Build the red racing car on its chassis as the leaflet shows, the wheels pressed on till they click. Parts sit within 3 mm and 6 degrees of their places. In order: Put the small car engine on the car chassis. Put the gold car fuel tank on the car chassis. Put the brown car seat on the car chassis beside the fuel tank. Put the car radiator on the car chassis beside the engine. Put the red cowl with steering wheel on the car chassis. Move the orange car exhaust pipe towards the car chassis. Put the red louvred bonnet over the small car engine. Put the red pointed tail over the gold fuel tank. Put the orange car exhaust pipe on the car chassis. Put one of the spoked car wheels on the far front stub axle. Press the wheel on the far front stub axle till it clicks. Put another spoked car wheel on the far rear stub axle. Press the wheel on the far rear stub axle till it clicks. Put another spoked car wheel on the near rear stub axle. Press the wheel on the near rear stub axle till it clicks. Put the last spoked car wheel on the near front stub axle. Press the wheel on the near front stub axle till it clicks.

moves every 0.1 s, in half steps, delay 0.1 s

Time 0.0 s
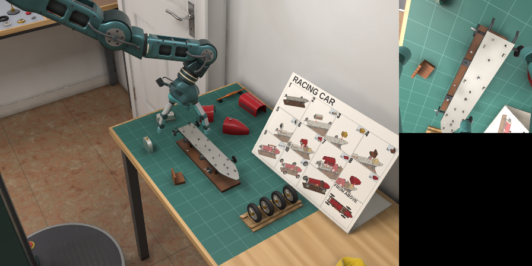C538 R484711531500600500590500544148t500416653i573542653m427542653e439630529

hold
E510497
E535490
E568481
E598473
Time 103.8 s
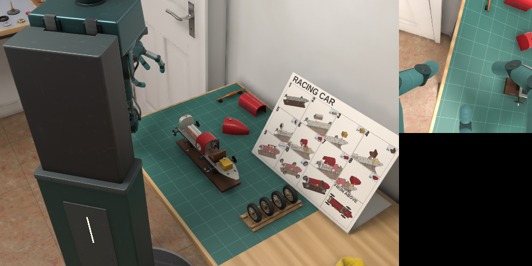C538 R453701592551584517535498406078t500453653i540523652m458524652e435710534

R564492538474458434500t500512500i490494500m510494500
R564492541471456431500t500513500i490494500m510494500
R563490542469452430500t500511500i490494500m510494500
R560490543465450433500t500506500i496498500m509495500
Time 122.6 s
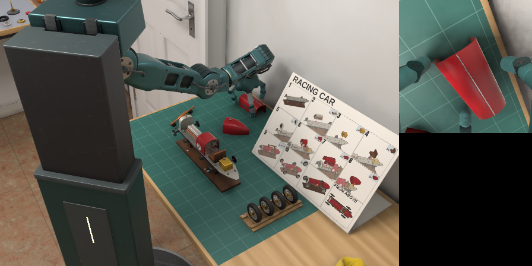C538 R543740597517598512590490457102t500441653i551530653m449530653e498679541

hold
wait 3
Rt500503500i498499500m502499500
Rt500505500i496498500m504498500
hold
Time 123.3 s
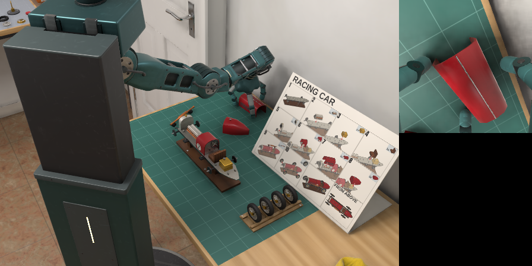C538 R543741597517598512590490457100t500442653i551529653m449529653e498678541

Ri496498500m504498500
Ri496498500m504498500
Rt500502500i496498500m504498500
Rt500504500i496498500m504498500
Ri496498500m504498500
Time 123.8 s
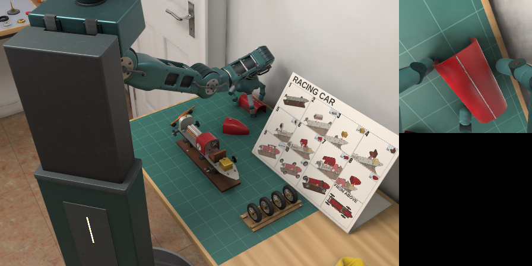C538 R543741597517598512590490457091t500446653i546527653m454527653e498678541

Rt500504500i496498500m504498500
Rt500505500i496497500m504498500
Ri496497500m504497500
Rt500505500i495497500m504497500
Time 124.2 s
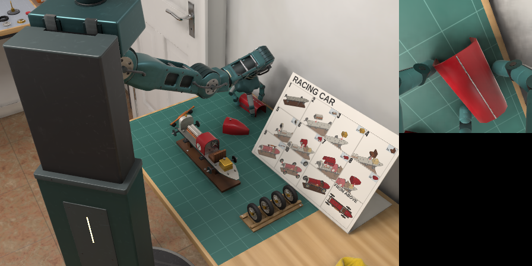C538 R543741597517598512590490457080t500451653i541524653m458524653e498678541

Rt500505500i500500499m504497500
Rt500506500m505497500
Rt500506500
Rt500506499m505497499
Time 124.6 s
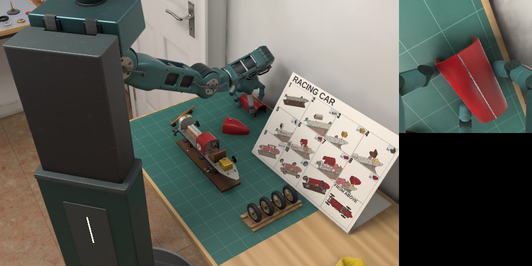C538 R543741597517598512590490457074t500456653i541524652m462522653e498678541

Rt500506499i499500500m505497499
Rt500506499i499500500
Rt500505500m504498500
Rt500505500i499500500m504498500
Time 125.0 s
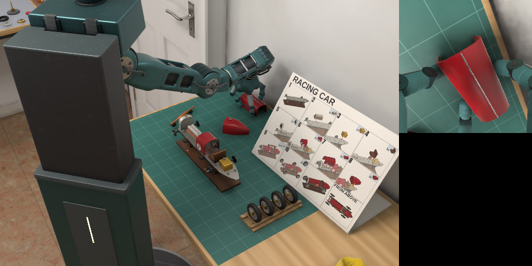C538 R543741597517598512590490457068t500462652i543525652m467519652e498678541

Rt500505500i499500500m504498500
Rt500505500m504498500
Rt500505500i499500500m504498500
Rt500506500i499500500m504498500
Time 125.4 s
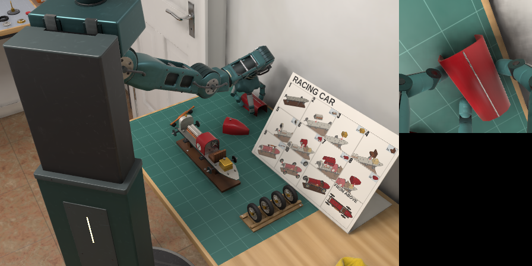C538 R543741597517598512590490457063t500467653i545526653m470517652e498678541

Rt500506500i500500499m504498500
Rt500506500m504497500
Rt500506499i499500500m504497500
Rt500501499i499500500m504497500
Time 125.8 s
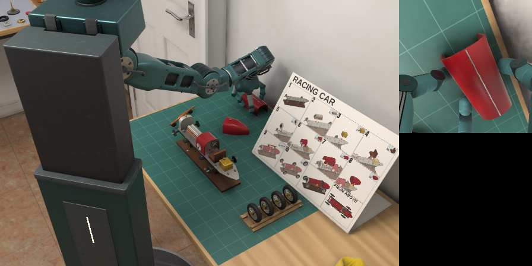C538 R543741597517598512590490457059t500472653i547527652m474515653e498678541

Rm505497500
Ri499500500m505497500
Rm505497500
Rm506497499
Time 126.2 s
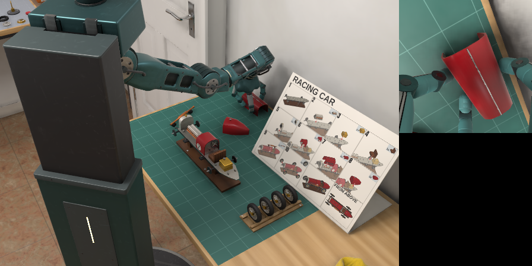C538 R543741597517598512590490457056t500473652i549528652m478513653e498678541

Ri499500500m506497499
Rm506497499
Ri499500500m506497499
Rm506497499
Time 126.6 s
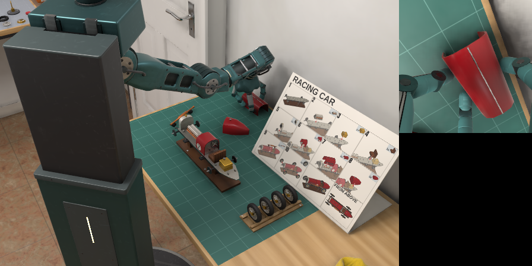C538 R543741597517598512590490457054t500473652i550529652m482511653e498678541

Ri499500500m506497499
Rm506497499
Ri499500500m506497499
Rm506497499
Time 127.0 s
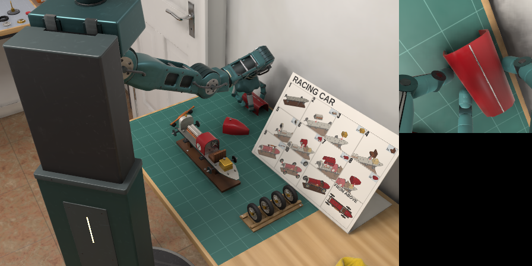C538 R543741597517598512590490457052t500473652i552530652m485508653e498678541

Rm506497499
Ri499499500m506497499
Rm506497499
Rm506496499
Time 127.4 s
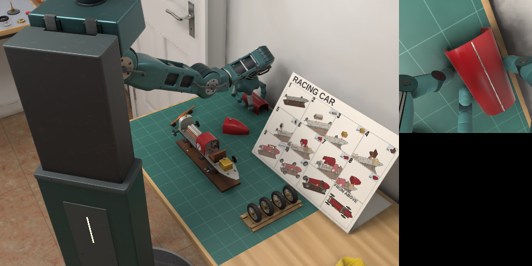C538 R543741597517598512590490457051t500473652i553531652m489506653e498678541

Ri498499501m506496499
Rt500505499i491495501m508495495
Rt500510496i482490500m514492490
Rt500515494i474485498m519489485
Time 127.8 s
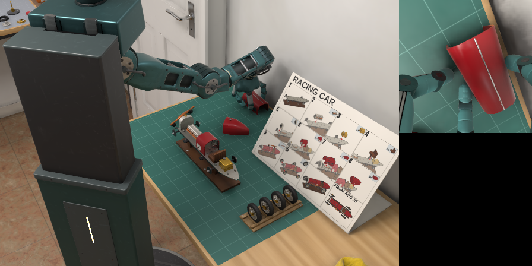C538 R543741597517598512590490457049t500474652i555532652m493504654e498678541

Rt500511495m517490487
hold
R500498500t500502500
R500490500
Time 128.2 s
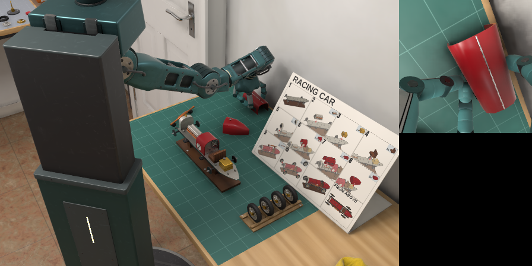C538 R543741597517598512590490457037t500488646i555532652m496503651e498678541

R500478500
R500474500
R500474500
R500482500
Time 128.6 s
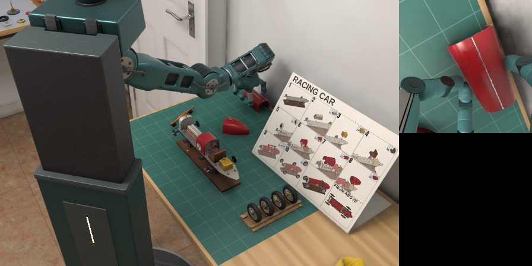C538 R543738597517598512590490457036t500488647i554531652m496502650e498679541

R500492500
hold
hold
hold
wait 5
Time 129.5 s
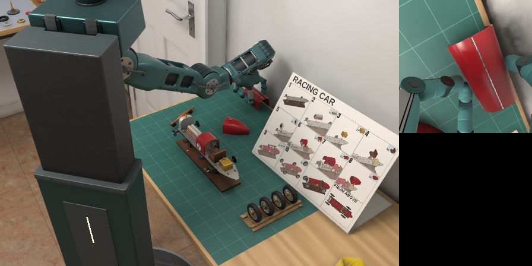C538 R543736597517598512590490457036t500488647i554531652m496502651e498678541

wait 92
R497484498
R495470497
R493464496
R493466496
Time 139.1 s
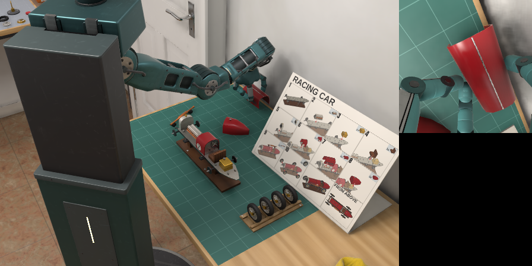C538 R543732597517598512590490457036t500488647i554531652m496502650e498679540

R495478497
hold
hold
hold
hold
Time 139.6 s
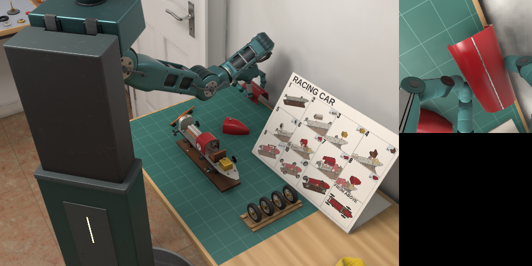C538 R542728596517598512590490457036t500488647i554531652m496502650e498680540

R500496500
R500488500e500488500
R500476500e500476500
R500464500e500466500
R501454498e500460500
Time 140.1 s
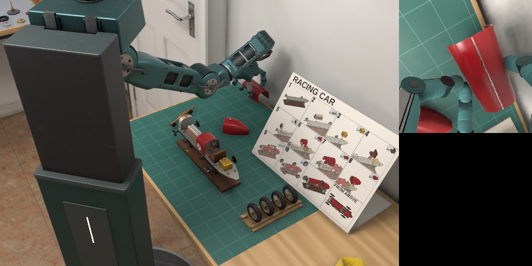C538 R542726597517598512590490457036t500488647i554531652m496502650e498677540

R500446500e502456501
R500448500e500458500
R498454499e500460500
R498458499e500460500
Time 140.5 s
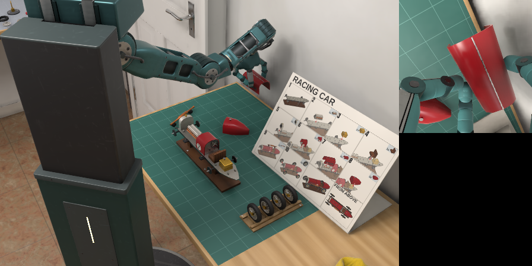C538 R542715596517598512590490457036t500488647i554531652m496502650e498668540

R500460500e498460499
R500460500e500460500
R500460500e500460500
R500458500e500460500
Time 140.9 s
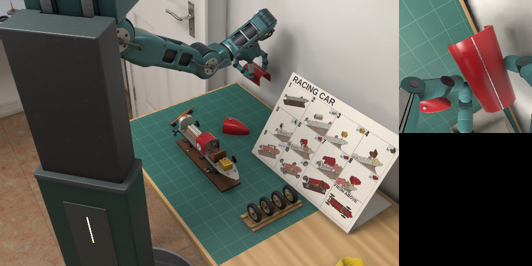C538 R542707596517598512590490457036t500488647i554531652m496502650e498660540

R498458499e500462500
R498458499e500460500
R498458499e498458499
R500456500e500456500
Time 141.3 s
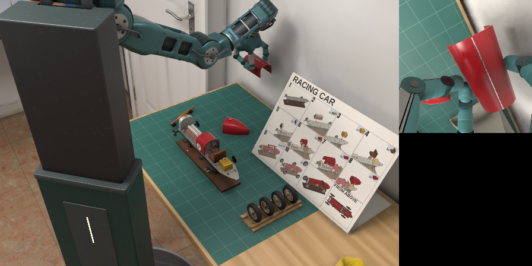C538 R542698596517598512590490457036t500488647i554531652m496502650e498651540

R500456500e500458500
R500454500e500458500
R500454500e500458500
R500458500e500458500
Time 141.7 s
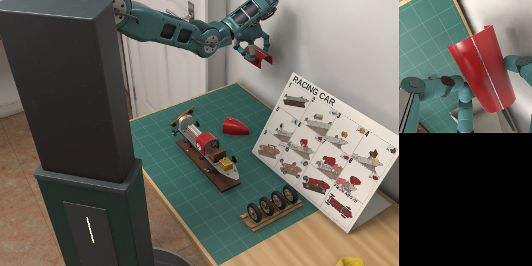C538 R542689596517598512590490457036t500488647i554531652m496502650e498642540

R500466500e498460499
R500476500e498468499
R498488499e498484499
hold
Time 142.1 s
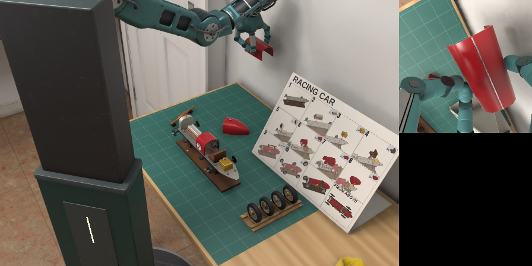C538 R542682597517598512590490457036t500488647i554531652m496502650e498633540

hold
hold
hold
hold
hold
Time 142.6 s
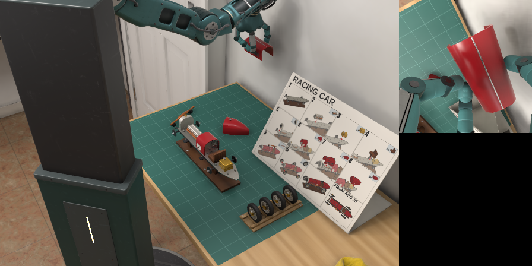C538 R542682596517598512590490457036t500488647i554531652m496502650e498633540

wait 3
R498498499501500498500
R494502494505494487500
R489504487510488480500
R488502488507492484500
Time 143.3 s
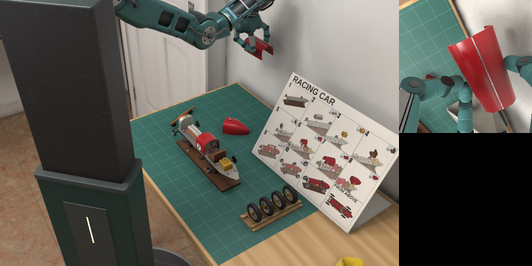C538 R541682596522596515590486459036t500488647i554531652m496502651e496636539

R494498494
hold
hold
hold
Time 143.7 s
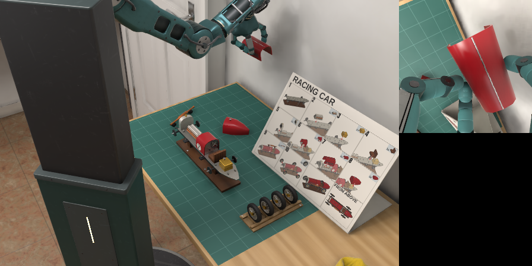C538 R540682595526595518590482461036t500488647i554531652m496502651e492642537

hold
hold
hold
hold
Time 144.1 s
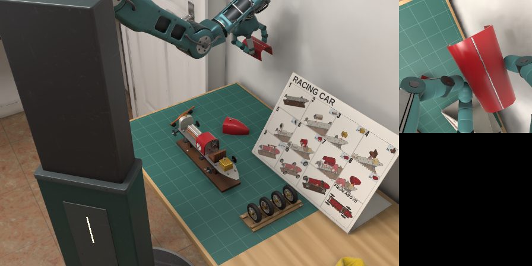C538 R540682595526595518590482461036t500488647i554531652m496502651e492642537

hold
hold
hold
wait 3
R497500498502496497500
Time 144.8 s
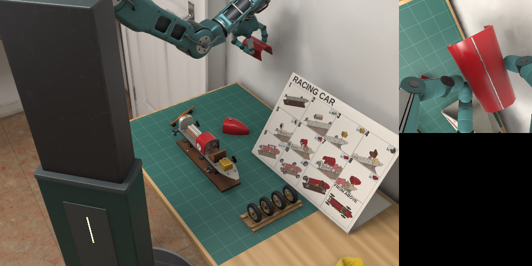C538 R540682595526595518590482461036t500488647i554531652m496502651e492642537

R488508486509484477500
R477514472517472456500
R465518461517460445500
R461516456512450437500
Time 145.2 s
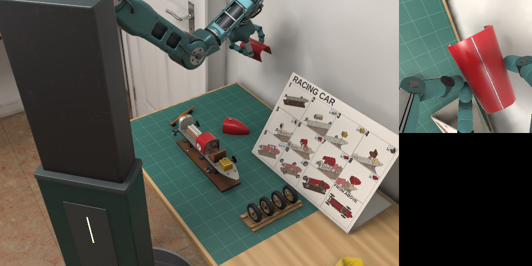C538 R539684592538588527590470469036t500488647i554531652m496502651e485651531

R462518454503442437500
R465518458492436439500
R468518460483434443500
R468518460478432447500
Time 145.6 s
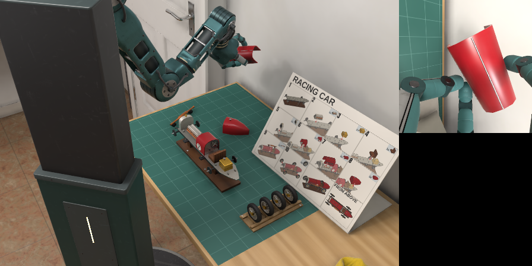C538 R531687583557565550574433503036t500488647i554531652m496502650e467666516

R467518457471432450500
R467516457467432454500
R466516459461430460500
R466516459458430465500
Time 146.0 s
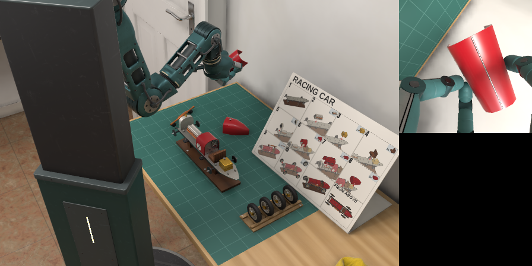C538 R524691575550557565533418546036t500488647i554531652m496502650e456671506

R466518459455430471500
R466518459450430475500
R466516459447432480500
R465516458445432483500
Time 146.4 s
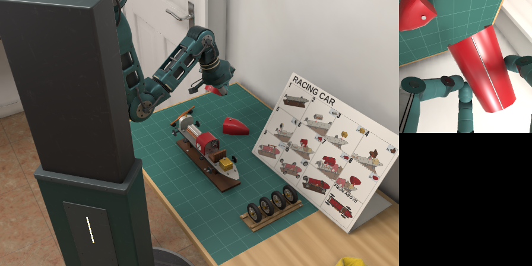C538 R517695566529570565483437576036t500488647i554531652m497502650e452672503

R464516460442434489500
R462518459440434492500
R464518460437438497500
R462518459434440501500
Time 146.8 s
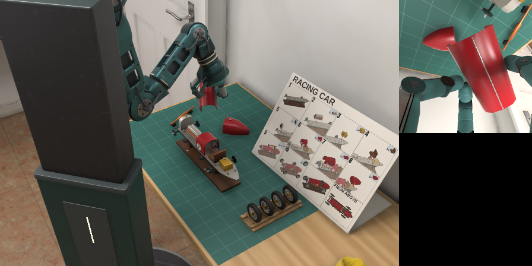C538 R510699558512589544445469577036t500488647i554531652m497502650e451672504

R462520461436446506500
R464524462437452509500
R471528471449464507500
R481532482466478506500
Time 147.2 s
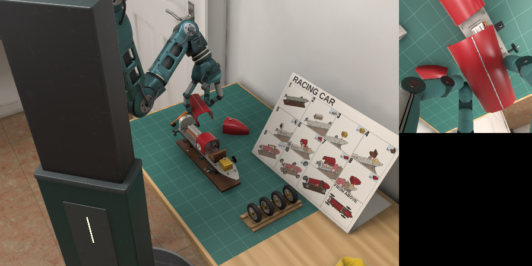C538 R501704547500600495414502551036t500488647i554531652m496502650e451671507

R490532489484490504500
R496524495495496501500
R498514499
hold
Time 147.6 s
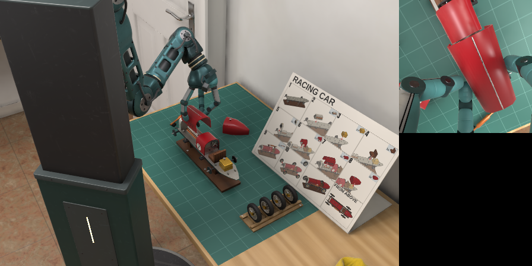C538 R498711543499598479409508540036t500488647i554531652m496502650e450671507

hold
hold
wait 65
R499502497499500502500
R499504495
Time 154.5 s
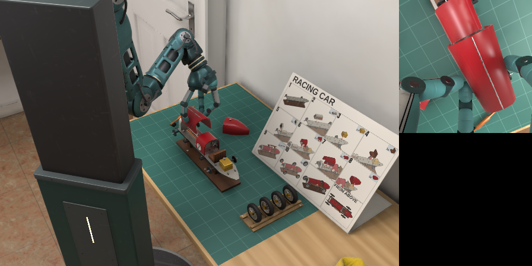C538 R498711543499598479409507540036t500488647i554531652m496502650e450671507

R498508496
R498510499
R500510500
R500510500
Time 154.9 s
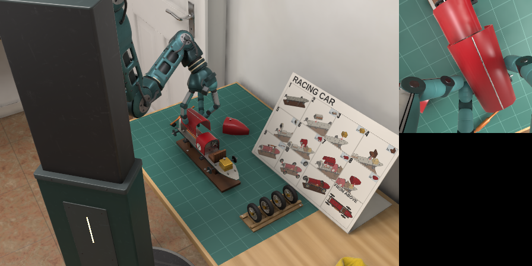C538 R498713543498598479409507540036t500488647i554531652m496502650e449671507

R499510502
R497508505
R498506503503500502500
R501508498508500507500
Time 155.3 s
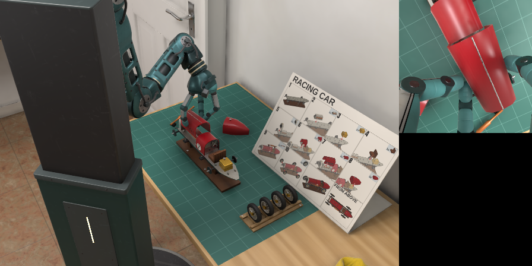C538 R497715543498598479409507540036t500488647i554531652m496502650e449671506

R501510494511500509500
R503508495514500508500
R502508497512500507500
R502510497
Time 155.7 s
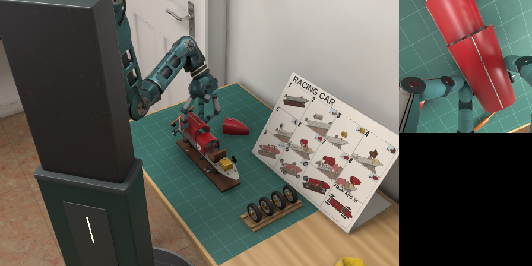C538 R498717543493599487409499540036t500488647i554531652m496502650e449672504

R501510498
R500510500
R498510499
R498510499
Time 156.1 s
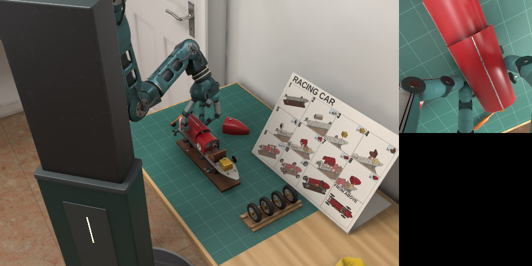C538 R498720543491599489409497540036t500488647i554531652m496502650e448672503

R500510500
R500510500
R500510500
R500510500
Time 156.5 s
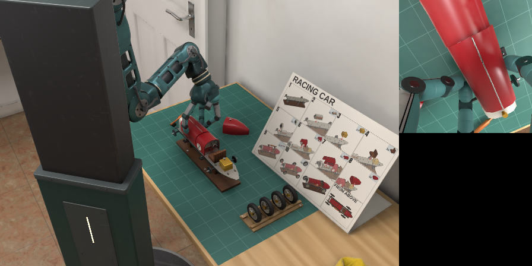C538 R498722543492599489409497540036t500488647i554531652m497502650e448672503

hold
Rt500499500i477486498m513492491
Rt500493503i486492500m505497497
Rt500490503i491495500m501499499
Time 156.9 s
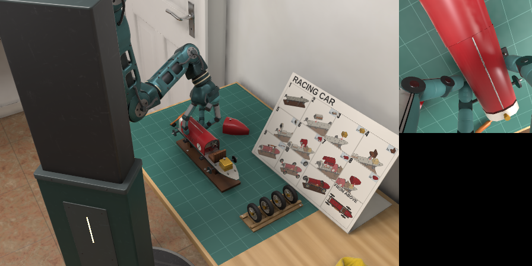C538 R498723543492599489409497540036t500488647i554531652m497502650e448672503

Rt500497501i483490499m508495494
Rt500506497i474485498m515492490
Rt500505498i476486499m511494493
R498500499t500483504i487492501m487507503
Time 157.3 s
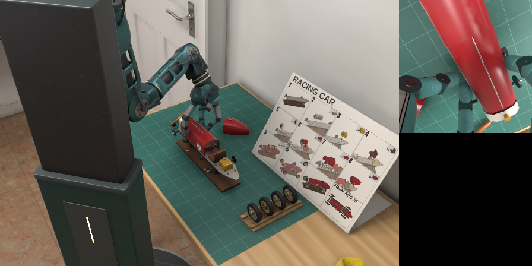C538 R498723543491599489409497540039t500483649i554531652m497502650e448672503

R499498497t500456506i499500501m457525505
Rt500449503i505503500m445532502
Rt500464500i508504500m450529498
Rm474515496
